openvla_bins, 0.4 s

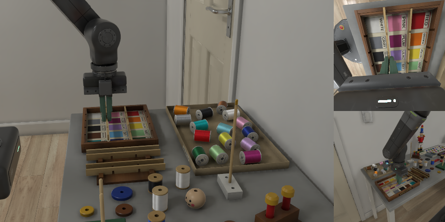R -165 15 1089, -1 93 38, 99 -5 16, 3. Base. Camera 471, 1 -93 -38

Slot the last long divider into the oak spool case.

129 132 129 128 128 128 0 128 128 128
